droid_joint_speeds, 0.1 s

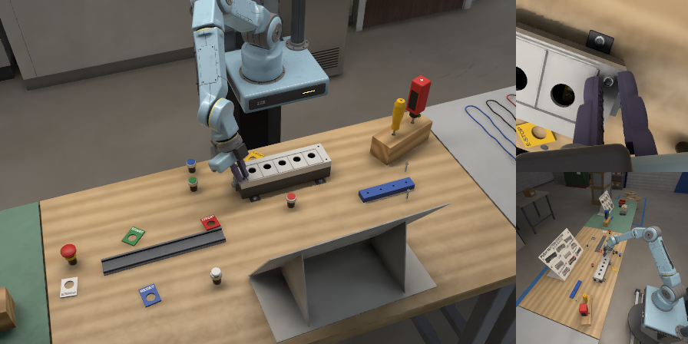R joints 47 46 26 89 -4 43 -77, 621 -250 81, 37 24 -90, 50 -86 -2, 13. Torso joints 507. Base. Camera 1671 -550 1170, -67 22 -70, 33 95 -2

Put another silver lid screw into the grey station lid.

[-0.06, -0.17, 0.00, -0.03, -0.02, 0.18, 0.06, 0.82, -0.001, 0.000, 0.000, 0.00]
